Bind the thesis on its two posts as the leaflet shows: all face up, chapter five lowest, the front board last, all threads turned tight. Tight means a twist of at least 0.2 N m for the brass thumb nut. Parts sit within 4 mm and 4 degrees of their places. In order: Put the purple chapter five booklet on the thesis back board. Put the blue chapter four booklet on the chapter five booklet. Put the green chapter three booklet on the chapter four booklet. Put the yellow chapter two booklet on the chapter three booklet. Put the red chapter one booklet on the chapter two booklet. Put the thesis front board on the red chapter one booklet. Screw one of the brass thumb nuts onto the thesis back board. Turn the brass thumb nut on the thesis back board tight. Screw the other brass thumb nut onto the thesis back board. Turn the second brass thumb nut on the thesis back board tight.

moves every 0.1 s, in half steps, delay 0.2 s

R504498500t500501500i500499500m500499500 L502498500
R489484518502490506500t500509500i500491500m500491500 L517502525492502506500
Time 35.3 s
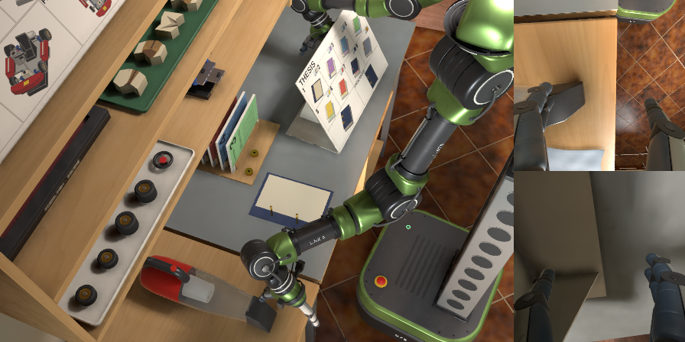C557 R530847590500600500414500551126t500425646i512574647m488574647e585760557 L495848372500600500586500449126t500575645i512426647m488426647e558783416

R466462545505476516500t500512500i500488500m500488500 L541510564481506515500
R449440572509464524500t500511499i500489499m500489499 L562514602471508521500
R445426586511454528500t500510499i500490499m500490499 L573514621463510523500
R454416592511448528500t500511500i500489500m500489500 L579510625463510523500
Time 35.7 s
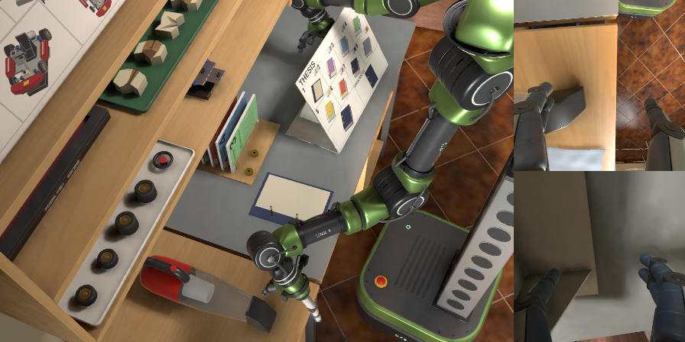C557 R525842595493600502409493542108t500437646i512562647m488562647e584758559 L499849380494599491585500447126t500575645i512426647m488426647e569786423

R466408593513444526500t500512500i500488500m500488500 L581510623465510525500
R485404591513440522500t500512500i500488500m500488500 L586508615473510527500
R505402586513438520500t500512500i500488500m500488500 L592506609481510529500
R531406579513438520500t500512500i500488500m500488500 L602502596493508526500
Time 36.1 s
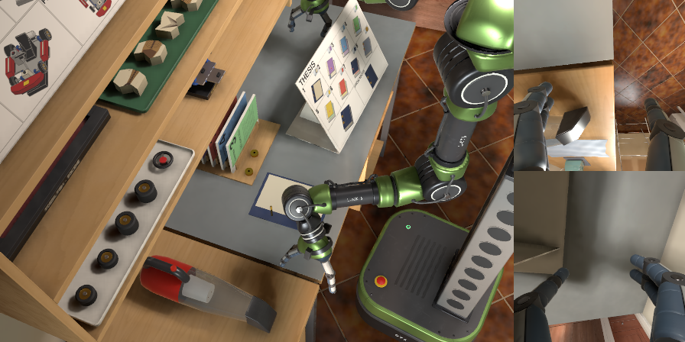C557 R518828611477597503403477511080t500450645i512548647m488548647e584757563 L511851401480594471581500442126t500575645i512426647m488426647e594787429

R553414572515438519500t500512500i500488500m500488500 L611500586503508522500
R567424567517438521500t500512500i500488500m500488500 L621494573515504515500
R575432565519438521500t500512500i500488500m500488500 L626490561522500509500
R576440561521440523500t500512500i500488500m500488500 L628486551532498501500
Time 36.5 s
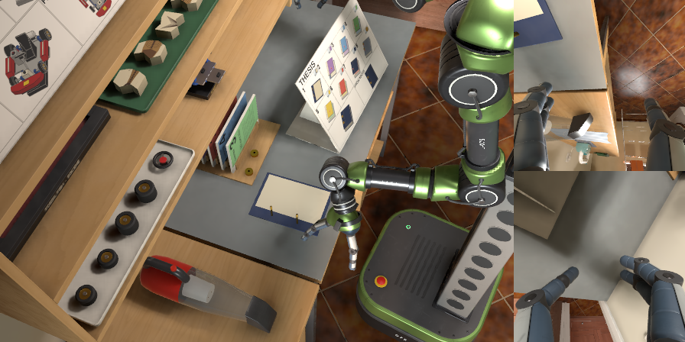C557 R523813624465594500409466475052t500465646i512534647m488534647e593763564 L528851417466589470578509438126t500575645i512426647m488426647e615783419

R576448559523442523500t500512500i500488500m500488500 L628482547540496494500
R576454557527444523500 L628476545544494488500
R576458555531444523500t500509497i500493498m500493498 L626470547545492484500
R576462551533446523500t500504500i500496500m500496500 L624464547547492484500
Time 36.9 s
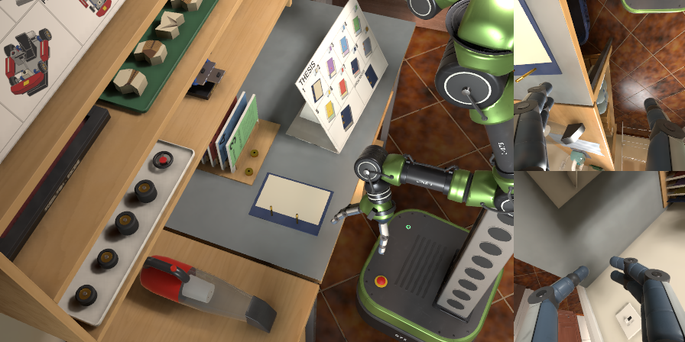C557 R535804635453588496429460442024t500479646i512520647m488520647e605770564 L550848426466593487579521443126t500575645i512426647m488426647e630774407

R578466549535446523500t500507498i500494499m500494499 L624462547545494484500
R582470547537448525500t500516493i500487495m500487495 L601470536538496487500
R584474545539450525500t500502499i500498499m500498499 L563482522
R586478541539452527500t500507497i500493498m500493498
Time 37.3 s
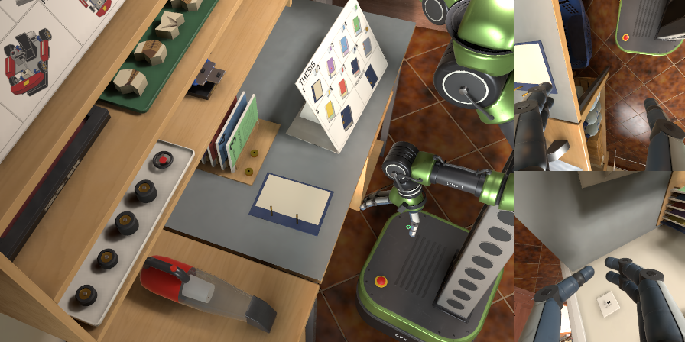C557 R548798644443582496457466416006t500489643i512512645m488512645e616775563 L569842434474596508583527452126t500575645i512426647m488426647e642762396

R588480539541454526500t500491505i500506503m500506503
R589482537543456528500
R591482535547460528500
R593482532549462528500
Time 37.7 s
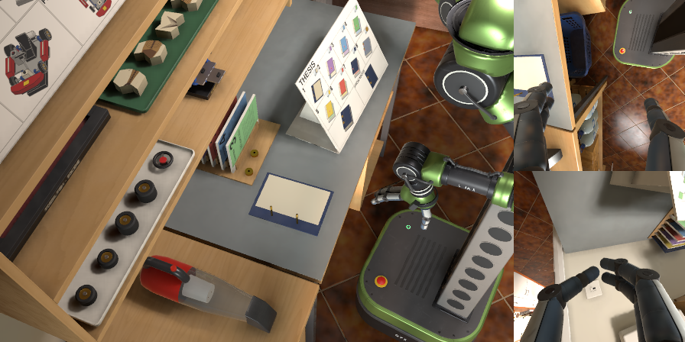C557 R562795651432573496487482402009t500487644i512513645m488513645e627779560 L573841435476596513584528453126t500575645i512426647m488426647e643760395

R591482533551464526500
R573484525543472520500
hold
R516494505
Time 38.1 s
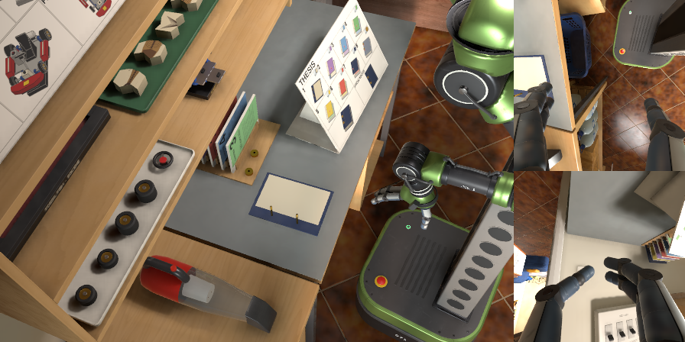C557 R576792657422562499509509401014t500484646i512515646m488515646e636781558 L573841436476596513584528453126t500575645i512426647m488426647e643760395

hold
hold
hold
hold
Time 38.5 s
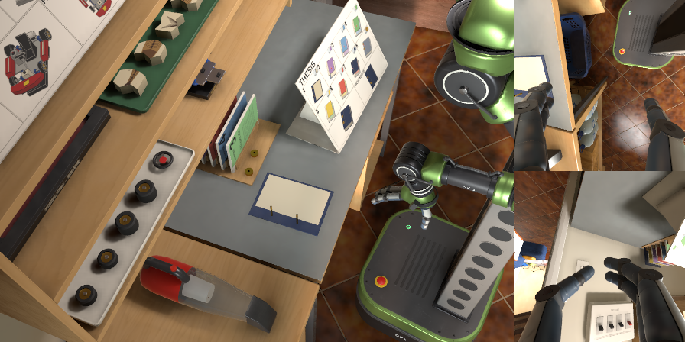C557 R578791658420561500511514402014t500484646i512515646m488515646e637781558 L573841436476596513584528453126t500575645i512426647m488426647e643760395

hold
R502498494
R500496494
hold
hold
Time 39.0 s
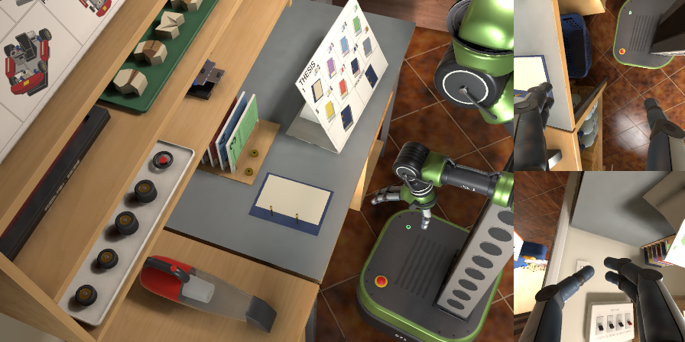C557 R578791658420561500511514402014t500484646i512515646m488515646e637781558 L573841436476596513584528453126t500575645i512426647m488426647e643760395

hold
L502500496
B500500503
B501499512
L500500498 B502497524
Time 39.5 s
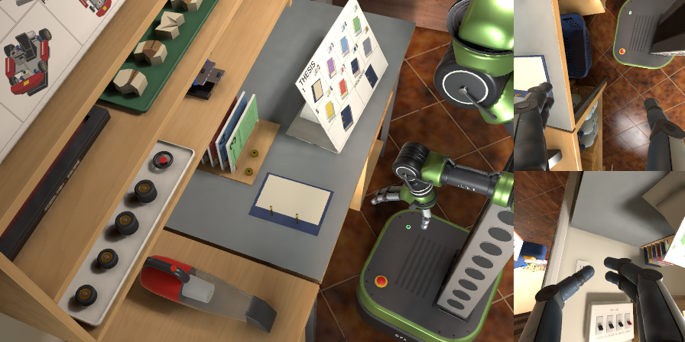C557 R578791658421561500511514402014t500484646i512515646m488515646e636781558 L573841435476596513584528453126t500575645i512426647m488426647e644760395

B502496536
B503495547
B504494556
B504493564
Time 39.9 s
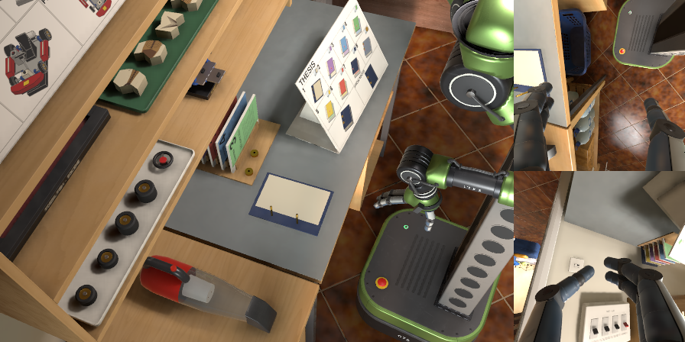C557 R562791654421561493519514403014t500484646i512515646m488515646e627781560 L576841432475596511588528461126t500575645i512426647m488426647e651760399

B504492570
B505491574
B506491577
B505492578
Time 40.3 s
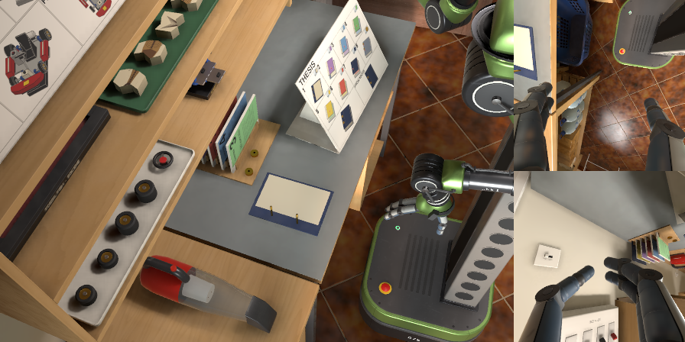C557 R526791640424561477538514409014t500484646i512515646m488515646e607781561 L583841426473596506594528479126t500575645i512426647m488426647e664760408

B505492576
R502498496 B505492572
B505493567
B504494560
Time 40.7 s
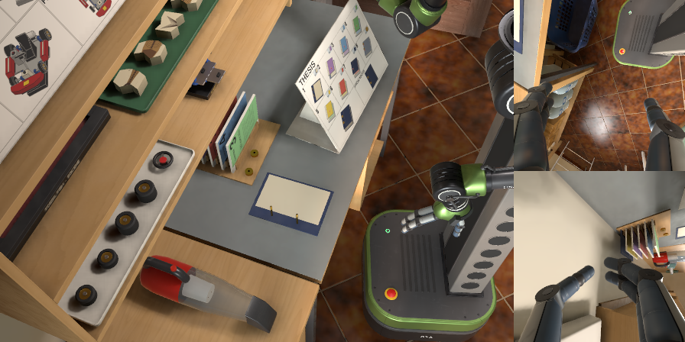C557 R488791616431561460558514420014t500484646i512515646m488515646e586781558 L593841420472596499596528501126t500575645i512426647m488426647e676760422

B503494551
B502495540
B502497529
B501498518
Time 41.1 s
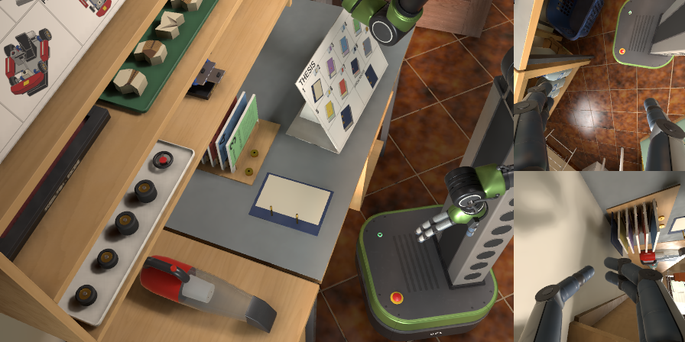C557 R464791593439561449571514431014t500484646i512515646m488515646e572781552 L601841417473596495595528517126t500575645i512426647m488426647e682760432

hold
hold
hold
hold
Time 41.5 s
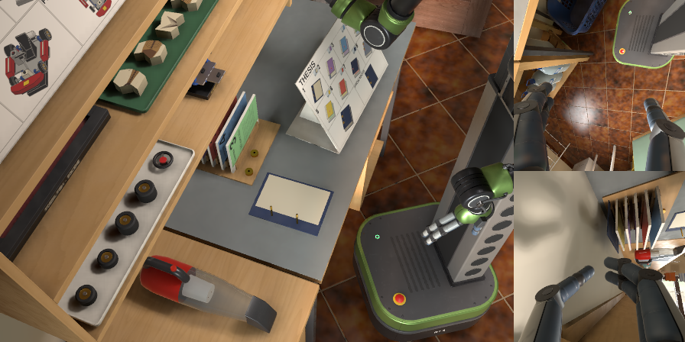C557 R459791586441561447574514434014t500484646i512515646m488515646e569781551 L604841417473596493594528521126t500575645i512426647m488426647e684760434

hold
R481514463492488491500
R462532427483478483500
R447542398477468478500
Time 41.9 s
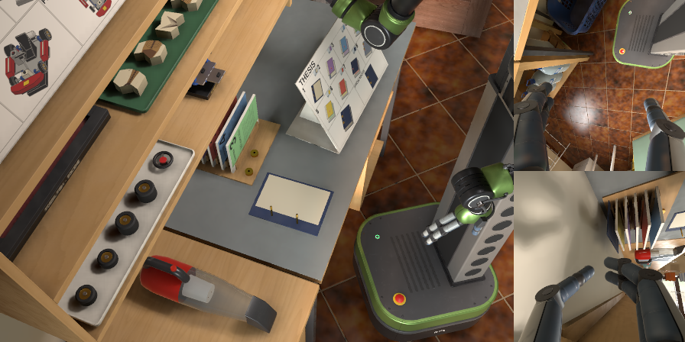C557 R459791586441561446574514434014t500484646i512515646m488515646e569781551 L604841417473596494594528521126t500575645i512426647m488426647e684760434

R444548389476466475500
R447548386475468474500
R451550384475470474500
R455548382474474478500
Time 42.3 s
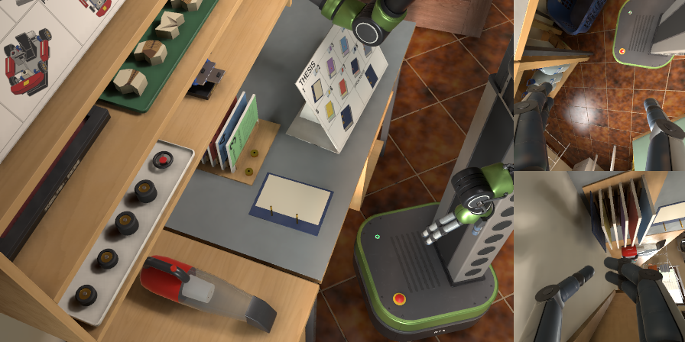C557 R451798569460559430585496448014t500484646i512515646m488515646e559777552 L604841417473596494594528521126t500575645i512426647m488426647e684760434

R456548380474476484500
R462542377485478493500
R467536374500480500500
R475524373522480511500
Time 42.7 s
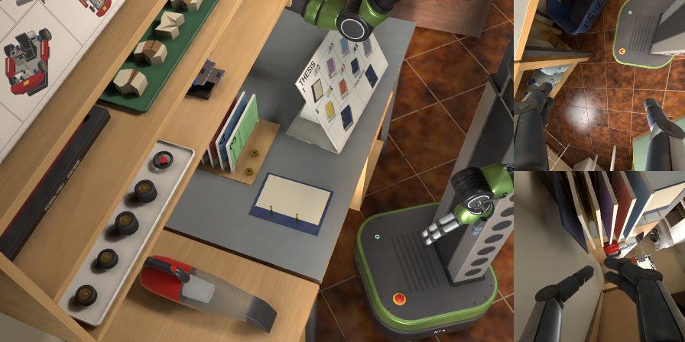C557 R444807549479552417591478464014t500484646i512515646m488515646e548771551 L604841417473596494594528521126t500575645i512426647m488426647e684760434

R483514379536480517500
R492504413531486516500
hold
hold
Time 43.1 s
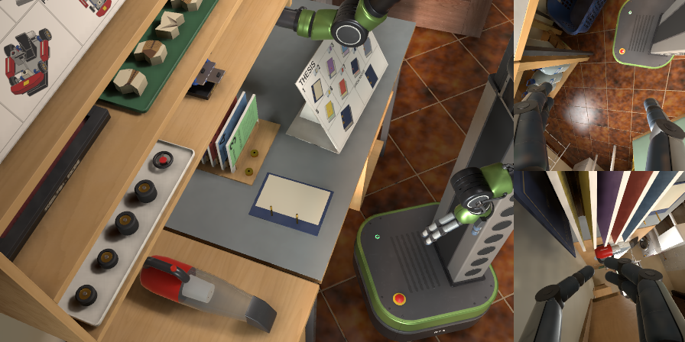C557 R440812529486560421595487473014t500484646i512515646m488515646e548773542 L604841417473596493594528521126t500575645i512426647m488426647e684760434

R501498498503500503500
R502500501
hold
hold
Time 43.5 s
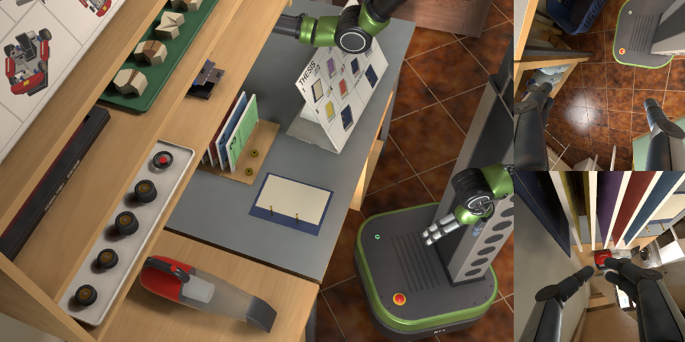C557 R440812526485564424596491474014t500484646i512515646m488515646e548774541 L604841417473596494594528521126t500575645i512426647m488426647e684760434

hold
R506518499517506496500
R512538505535510493500
R518552523548510486500
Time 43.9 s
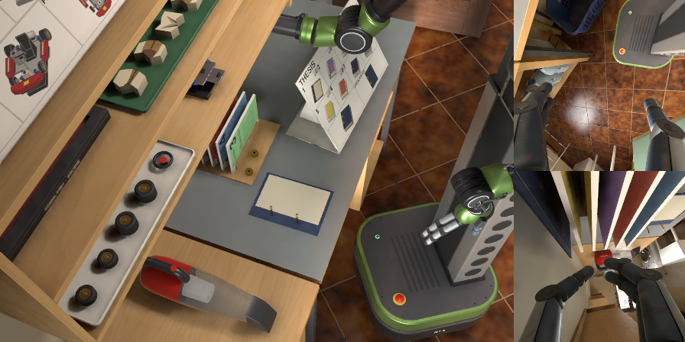C557 R439812526485564425596491474014t500484646i512515646m488515646e549774541 L604841417473596494594528521126t500575645i512426647m488426647e684760434

R522556542555506478500
R525552552556500474500
R522546552553496471500
R516530537538496477500
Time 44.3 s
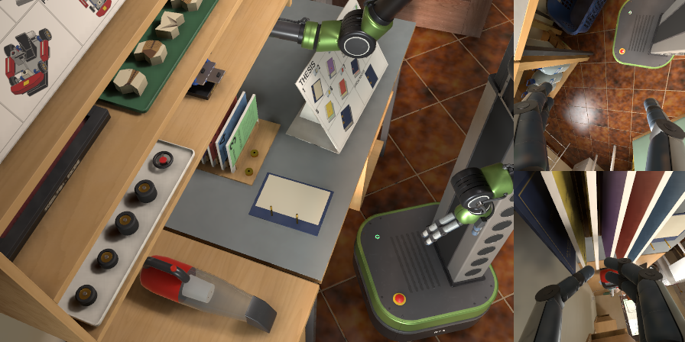C557 R442821530489583445594491467014t500484646i512515646m488515646e549775538 L604841417473596494594528521126t500575645i512426647m488426647e683760434

hold
hold
R504500501
hold
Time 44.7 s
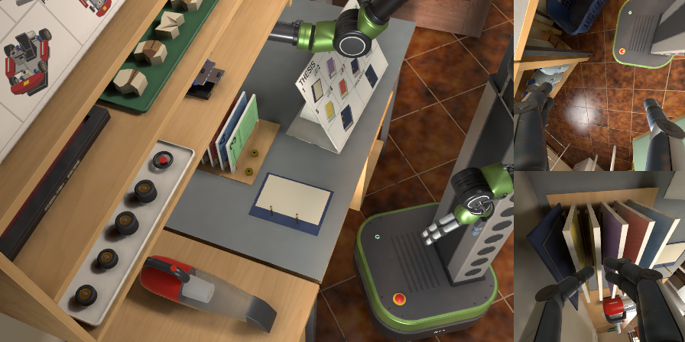C557 R444827537500593463593487466014t500484646i512515646m488515646e546773537 L604841417473596494594528521126t500575645i512426647m488426647e684760434

hold
hold
hold
hold
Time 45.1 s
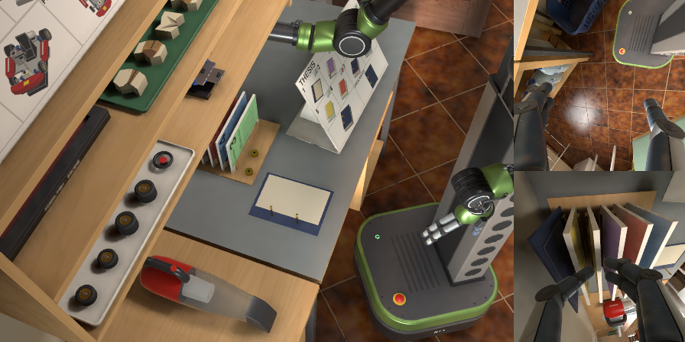C557 R445827537500593463593487466014t500484646i512515646m488515646e546773537 L604841417473596494594528521126t500575645i512426647m488426647e684760434

R488506467
R476516436
R472526424
R477528437
R486530457
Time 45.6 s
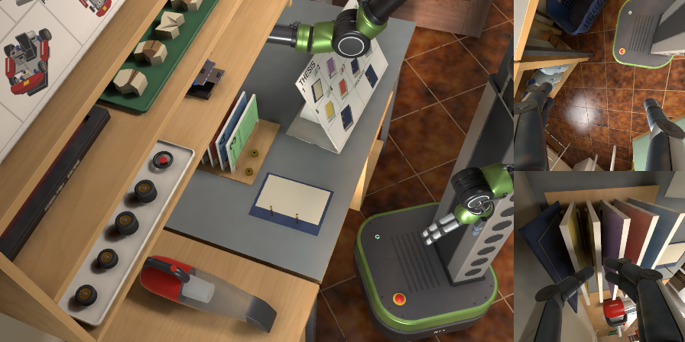C557 R442829531500593463593486466014t500484646i512515646m488515646e543771534 L604841417473596493594528521126t500575645i512426647m488426647e684760434

R492526475
R498518490
Rt500496501
Rt500494502i500501501
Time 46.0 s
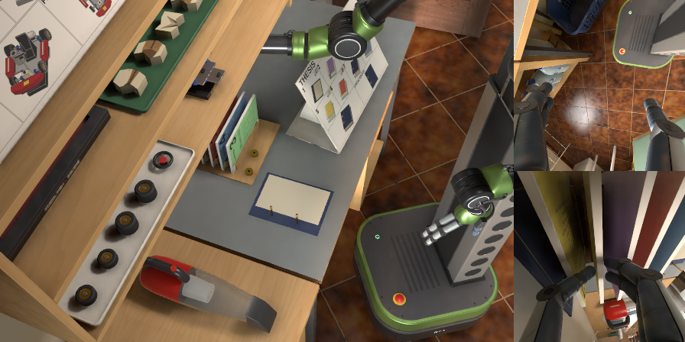C557 R439832524500593464593487466010t500488644i512515646m488515646e541770532 L604841417473596494594528521126t500575645i512426647m488426647e683759434

hold
Rt500492502i500502501
hold
Rt500501502i500496501m500496501
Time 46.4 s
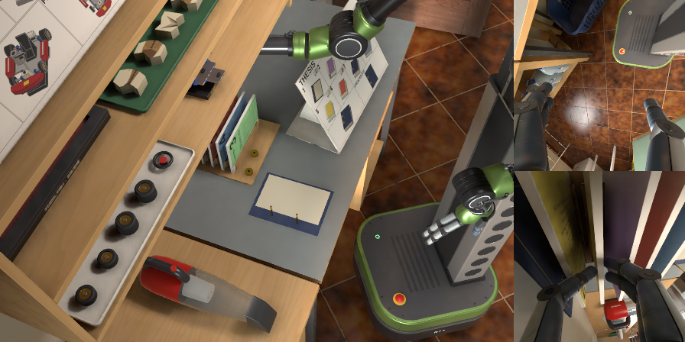C557 R439833524499593464593488466009t500488644i512514646m488515646e542770532 L604841417473596494594528521126t500575645i512426647m488426647e684760434

Ri500496500
Rt500502501i500495500m500495500
Rt500497500i500499499m500494499
Rt500509496i500489496m500490496
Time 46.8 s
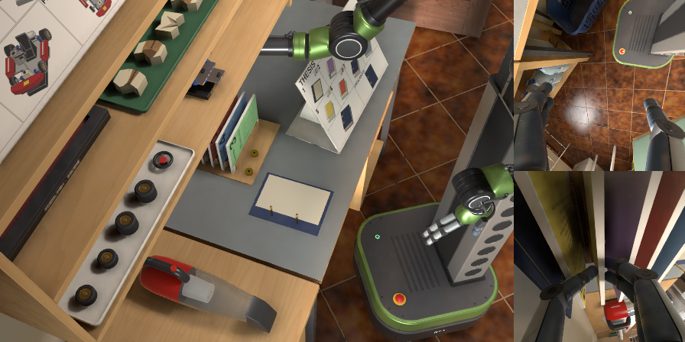C557 R439833524499593464593488466005t500491645i512512647m488513647e542770532 L604841417473596494594528521126t500575645i512426647m488426647e684760434

Rt500520489i500480491m500482491
Rt500529482i500474487m500476487
hold
Rt500526483
Rt500526484i500475487
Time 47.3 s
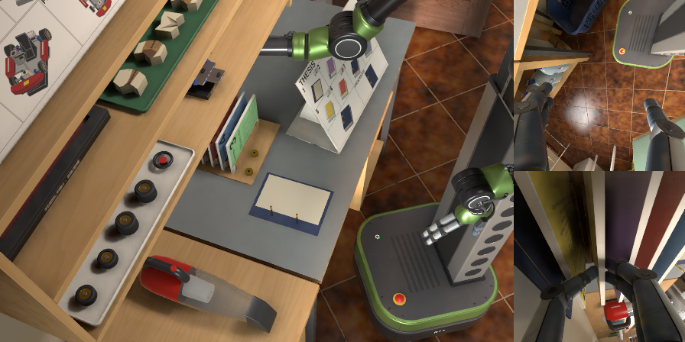C557 R439833523499593464593487466001t500493643i512511647m488511646e542770532 L604841417473596494594528521126t500575645i512426647m488426647e683760434

Rm500476487
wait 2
R501490496505506512500
R500472490511510525500
R493450474509510523500
R486432454503506515500t500522488i500479490m500480490
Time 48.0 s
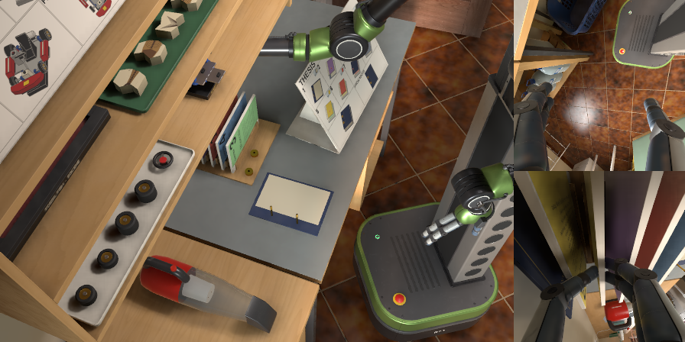C557 R439833523494594466593493464001t500492644i512511646m488511646e545773531 L604841417473596494594528521126t500575645i512426647m488426647e684760434

R478430430483504517500t500519490i500482492m500484492
R472436409467502524500t500522488i500480491m500481491
R468438401453506531500t500525485i500478489m500479490
R465432398446508533500t500527483i500475487m500477488
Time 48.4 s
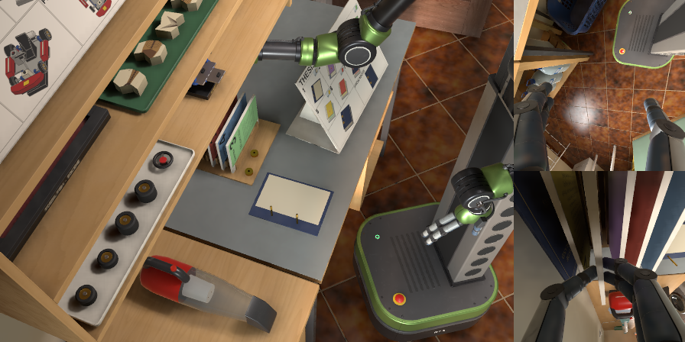C557 R435822513482590461592501461002t500492644i512510647m488510646e548774528 L604841417473596494594528521126t500575645i512426647m488426647e684759434

R464424402443514534500
R461420406443518534500
R469426409444522526500
R482438415443526518500
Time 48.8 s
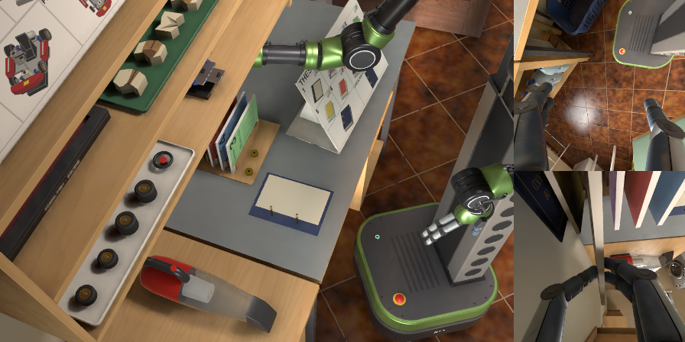C557 R428810495464569438588505454001t500492644i512510646m488511646e551776526 L604841417473596494594528521126t500575645i512426647m488426647e684759434

R510460428443528502500
R539484444445528488500
R567506460447524477500
R585520472447522469500
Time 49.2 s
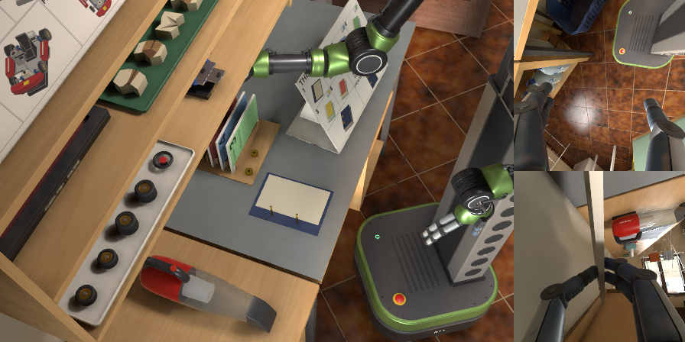C557 R428802482451546426580491441001t500492644i512510646m488511646e556778523 L604841417473596494594528521126t500575645i512426647m488426647e684759434

R598530480450522463500
R607534484452522460500
R615538484454522459500
R621542483455522457500
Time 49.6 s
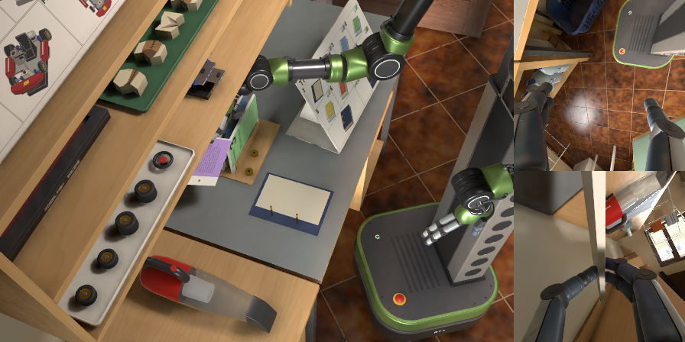C557 R443806478448534422566458438001t500492643i512510646m488511646e569784524 L604841417473596494594528521126t500575645i512426647m488426647e684759434

R627546481458522457500
R633550481459522458500m500475487
R637552479462522458500
R637554479465522461500
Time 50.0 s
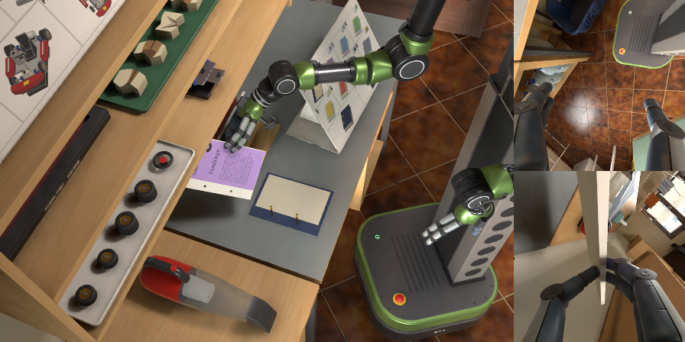C557 R464814475445528421544430444001t500493643i512510647m488511647e587787526 L604841417473596494594528521126t500575645i512426647m488426647e683760434

R634556479468522460500t500525485i500475486m500475486
R632560482472522461500
R631564486474524460500
R623564493478524461500
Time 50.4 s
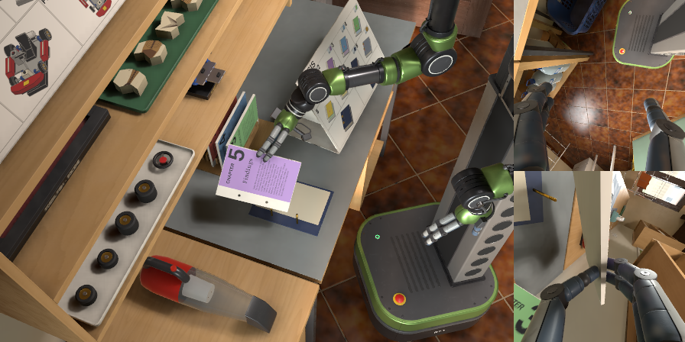C557 R486823472441527424518413455001t500493643i512511647m488511647e605787531 L604841417473596494594528521126t500575645i512426647m488426647e683760434

R588546498485518472500
hold
hold
R503502500
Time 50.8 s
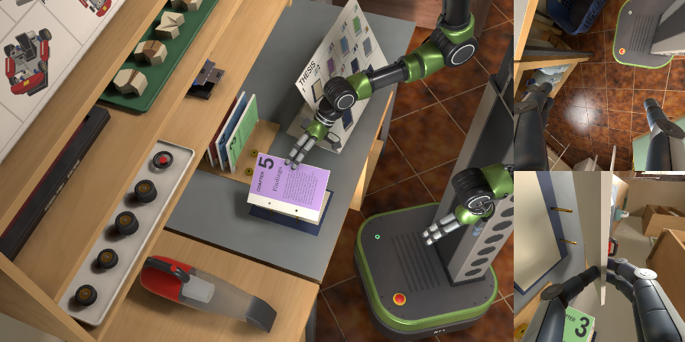C557 R502832472438531428497407462001t500493643i512511647m488511647e616786536 L604841417473596494594528521126t500575645i512426647m488426647e683760434

hold
hold
hold
hold
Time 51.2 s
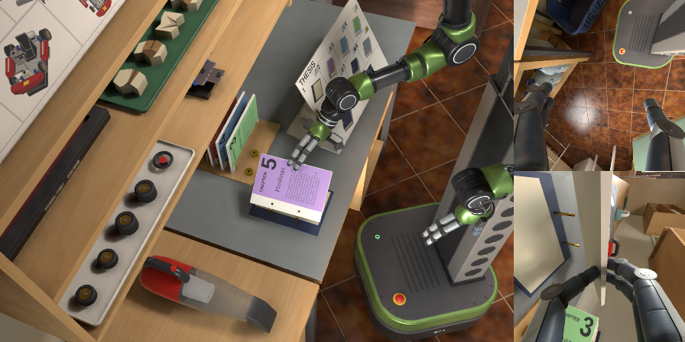C557 R503832472438531428497407462001t500493643i512511647m488511647e616786536 L604841417473596494594528521126t500575645i512426647m488426647e684760434

hold
hold
R497500500
Rt500524486i500474486m500474485
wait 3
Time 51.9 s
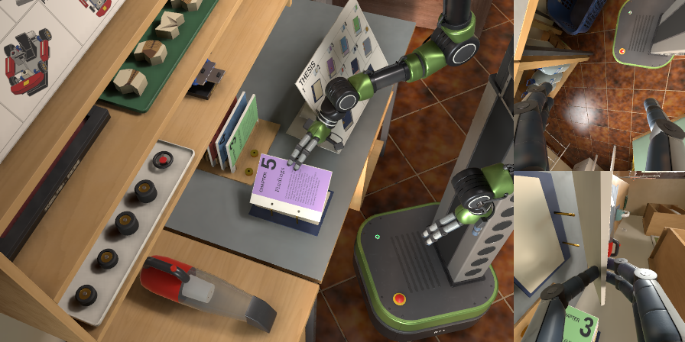C557 R502832472438531428497407462001t500493643i512511647m488511647e616786536 L604841417473596494594528521126t500575645i512426647m488426647e684760434

R497514497496504499500
R491526495493508496500
R493532496
R496528502495504496500
R502524507497502497500
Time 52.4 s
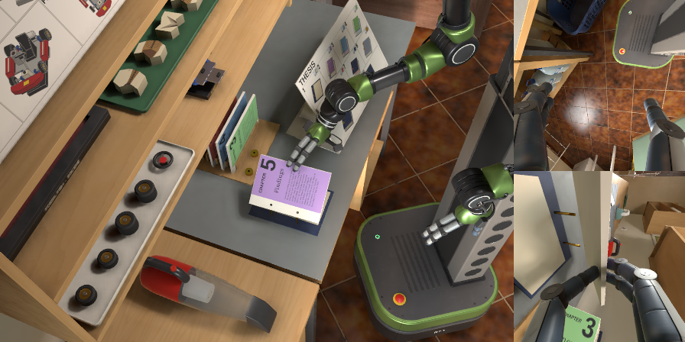C557 R501835471436530429495407464001t500493643i512511647m488511647e615786535 L604841417473596494594528521126t500575645i512426647m488426647e684760434

R504516511497502497500
R507514514497502497500
R507512514497502497500
R507516514498504496500
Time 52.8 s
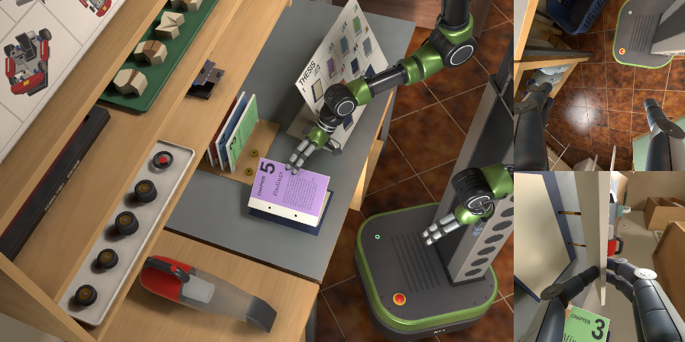C557 R501839472436530430493406466001t500493643i512511647m488511647e615786535 L604841417473596494594528521126t500575645i512426647m488426647e684760434

R507518514498504493500
R507520514506506484500
R505522512516506474500
R502526510524508465500
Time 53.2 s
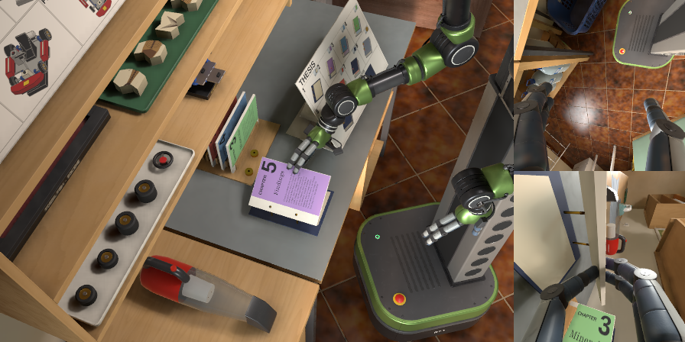C557 R503842475435531430490406468001t500492643i512510647m488511646e615786535 L604841417473596494594528521126t500575645i512426647m488426647e684760434

R501530508526508462500
R501536506528506461500i500476487m500477488
R499540504526504462500
R499532502520504473500t500529483i500479489m500479489
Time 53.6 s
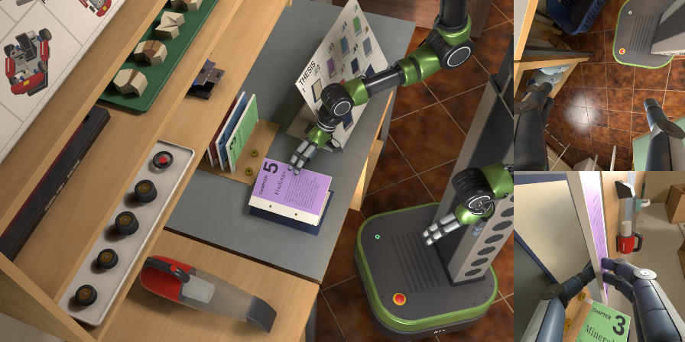C557 R503846477440551438471414457002t500490645i512508645m488509645e609787533 L604841417473596494594528521126t500575645i512426647m488426647e684760434

R498518499511502483500m500480491
hold
Rt500532480i500479490m500482491
hold
